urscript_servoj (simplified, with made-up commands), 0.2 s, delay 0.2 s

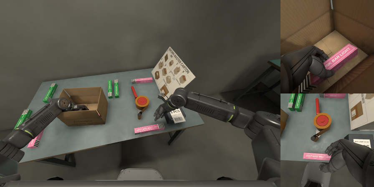R joints 54 48 -76 110 71 -65 83, 415 -91 149, -50 53 -68, 75 -12 -65, 40, tips 13 13 105, 18 65 105, 4 65 105, -10 66 102, -23 68 91. L joints 25 53 -38 71 76 -57 3, 480 380 42, -36 -27 -89, -93 6 36, 29, tips 13 -17 105, 17 -59 105, 3 -58 105, -10 -56 103, -23 -75 92. Torso joints 799. Base. Head 0 50. Camera 131 1 705, 64 0 -77, 0 -100 0
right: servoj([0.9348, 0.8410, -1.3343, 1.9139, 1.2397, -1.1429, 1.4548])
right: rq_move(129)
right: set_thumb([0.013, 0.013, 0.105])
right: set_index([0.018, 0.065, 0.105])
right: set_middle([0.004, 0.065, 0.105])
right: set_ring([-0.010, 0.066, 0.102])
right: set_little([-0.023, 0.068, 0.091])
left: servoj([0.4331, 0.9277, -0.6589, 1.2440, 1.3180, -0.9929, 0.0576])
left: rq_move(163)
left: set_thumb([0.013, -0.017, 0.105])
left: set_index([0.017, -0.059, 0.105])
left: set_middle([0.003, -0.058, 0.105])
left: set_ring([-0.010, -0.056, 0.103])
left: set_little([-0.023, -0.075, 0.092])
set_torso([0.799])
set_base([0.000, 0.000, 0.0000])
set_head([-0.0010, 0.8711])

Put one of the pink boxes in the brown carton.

right: rq_move(131)
left: servoj([0.4326, 0.9250, -0.6611, 1.2390, 1.3152, -0.9877, 0.0563])
left: rq_move(143)
left: set_thumb([0.013, -0.013, 0.105])
left: set_index([0.017, -0.062, 0.105])
left: set_middle([0.003, -0.062, 0.105])
left: set_ring([-0.010, -0.060, 0.103])
left: set_little([-0.023, -0.078, 0.091])
set_base([0.000, 0.000, 0.0001])
